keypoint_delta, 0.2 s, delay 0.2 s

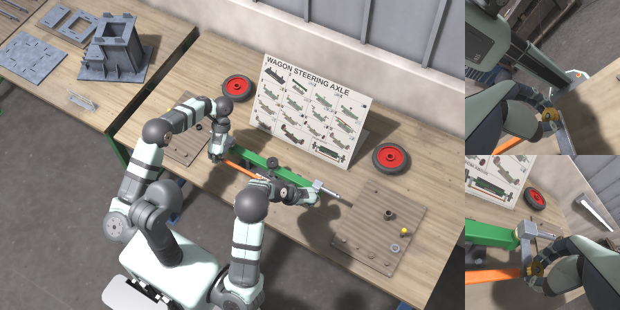R 61 1630 766, 2 100 5, 98 -3 21, 20, tips 12 23 104, 20 56 105, 5 55 105, -8 36 46. L -239 1629 964, 0 100 4, 33 -3 94, 19, tips 13 -22 104, 21 -53 105, 5 -55 105, -9 -36 47. Base. Camera 1743, -10 86 51, 99 11 0

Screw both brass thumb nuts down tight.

R500499500495500499504500500t500499500i500501500m500501500r500500500 L500499499501500505498500497t500501500i500499500m500499500r500500500 B500500500
